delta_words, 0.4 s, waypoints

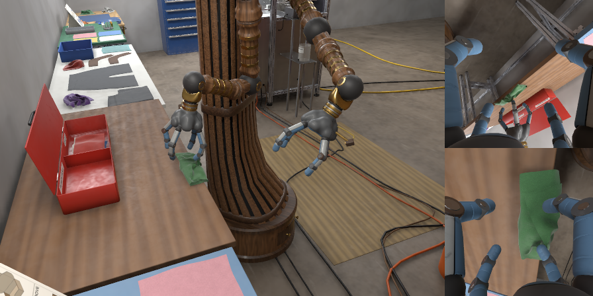R -185 675 1134, -24 97 -9, 88 18 -44, 111, tips 0 -66 179, 65 0 179, 0 65 179, -65 0 179. L 232 608 960, -57 81 -15, 29 2 -96, 160, tips 0 89 179, 90 0 179, 0 -90 179, -90 0 179. Base. Camera 1599, -2 51 86, 100 3 0

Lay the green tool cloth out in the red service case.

R right 8 away 1 tipright 1 open 15t500493500i508500500m500507500r492500500 L right 0 tipaway 0 close 1t500500500i501500499m500501500r500500499 B500500500
